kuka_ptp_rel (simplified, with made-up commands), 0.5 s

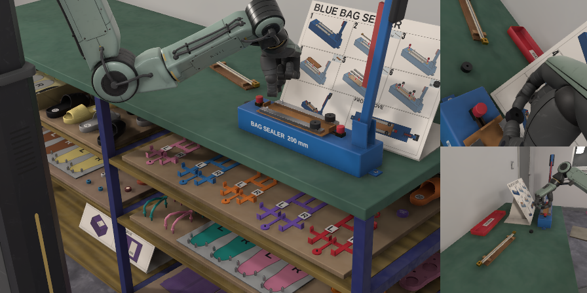R joints 41 8 107 34 -95 -59, 510 -209 95, 4 -3 -100, 89 46 2, 7, tips 23 37 128, 24 74 131, 8 54 76, -14 52 67. Torso joints 715. Base. Camera -673 -1318 795, 59 66 -46, 73 -68 -5

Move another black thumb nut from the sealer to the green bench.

PTP_REL {A1 -11.83, A2 -15.10, A3 10.88, A4 -8.91, A5 14.54, A6 18.36}
GRIP(0.0)
